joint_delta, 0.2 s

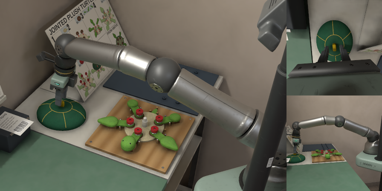R joints -52 63 -30 45 30 70 -22, 588 493 71, 8 11 -99, 80 -60 0, 34. Torso joints 454. Base. Camera -707 787 1104, 72 -34 -61, -38 -92 6

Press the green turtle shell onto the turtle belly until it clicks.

R501511504501501486500500
